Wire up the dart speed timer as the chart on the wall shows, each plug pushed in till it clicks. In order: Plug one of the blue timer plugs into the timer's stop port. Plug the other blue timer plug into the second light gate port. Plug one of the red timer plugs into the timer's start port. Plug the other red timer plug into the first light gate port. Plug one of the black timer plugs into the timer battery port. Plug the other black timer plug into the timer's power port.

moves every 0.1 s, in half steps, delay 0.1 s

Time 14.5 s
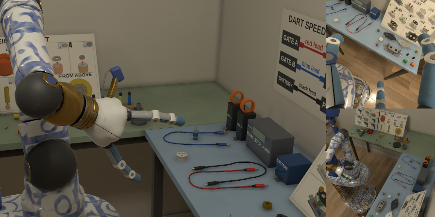C522 R492606464568552552547524415142t500418647i571541647m429541647e423552506

hold
B501503500
B502512500
B504524500
B506535500
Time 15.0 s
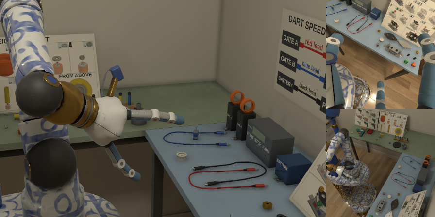C522 R491606468568552552547524415142t500418647i571541647m429541647e422552510

B507543500
B508548500
B508549500
B508546500
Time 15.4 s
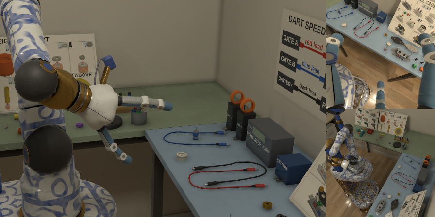C522 R485606487568552552547524415142t500418647i571541647m429541647e417552529

B507540500
B505531500
B503519500
hold
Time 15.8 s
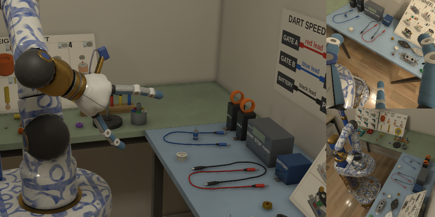C522 R482606500568552552547524415142t500418647i571541647m429541647e413552542

hold
hold
hold
hold
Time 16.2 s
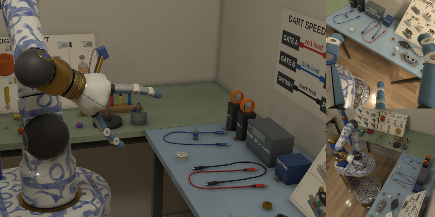C522 R482606500568552552547524415142t500418647i571541647m429541647e413552542

hold
hold
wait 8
R520512487499500511500t500504500i496498500m504498500
R545524473496500524500t500510500i492495500m508495500
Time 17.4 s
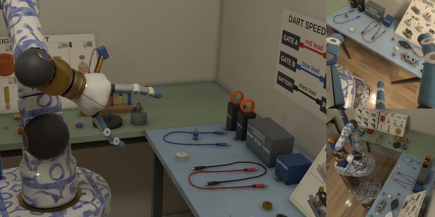C522 R483607499566554552546525415142t500419647i570540647m430540647e414552540

R574534465493500536500t500512500i490494500m510494500
R594538467489500541500t500510500i491495500m509495500
R607538478484500541500t500507500i491495500m509495500
R612536491480500536500t500505500i491495500m509495500
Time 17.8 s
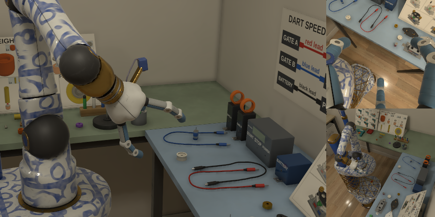C522 R500615493547574548539531413118t500433647i558533647m442533647e424548526

R614530510478500530500t500505500i491495500m509495500
R615526524478498524500t500506500i491495500m509495500
R612524539476498518500t500507500i491495500m509495500
R606522552475498514500t500508500i491494500m509495500
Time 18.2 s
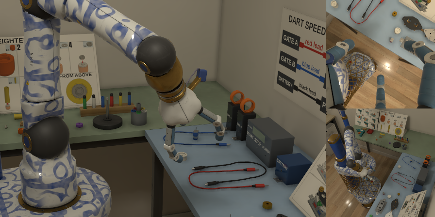C522 R523621496530588536536525410096t500440647i547527647m453527647e436548515

R600520564477498510500t500508499i490494498m510494498
R595520570479498506500t500508499i490494494m510494494
R587522579480498503500t500508500i489494490m510494490
R580522587480498500500t500509500i489494488m511494488
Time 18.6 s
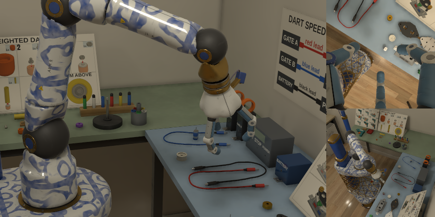C522 R542626510523595523537513408069t500450646i534519641m466519641e449550510

R573522593482496499500t500511494i490495491m510494491
R565522599483496498500t500512489i491495495m510494495
R557524603485496494500t500512488i492495499m509495499
R550524606487496493500t500511492i495497500m505497500e556522523
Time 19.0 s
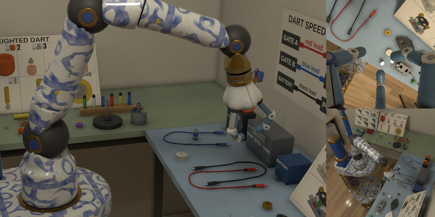C522 R556631529522597512539502408041t500465637i522513633m478513633e463554512

R544526608487494493500t500508496i496497500m504497500
R538528610489494493500t500506499i497498500m503498500
R529528615491494492500t500505500
R522530612490496490500t500505500
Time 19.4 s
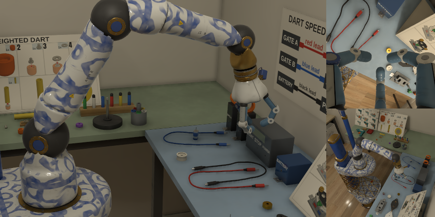C522 R564637551526596505543493410028t500475633i518510633m482510633e473559520

R515532613491494489500t500503500
R510534614494494489500t500504499i496498498m504498498
R505534613494494489500t500502500i500500499m500501500
R497536614494494489500t500502500m499501500
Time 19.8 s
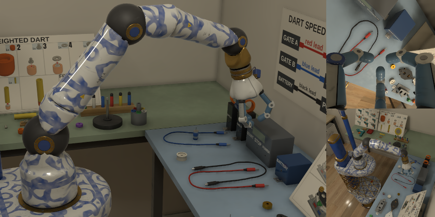C522 R567644574532595500546485412022t500479632i516509632m485509632e480565532

R492538613496494488500i502501501
R486538612499494488500e510528558
R481540609499494488500
R477540607499494488500
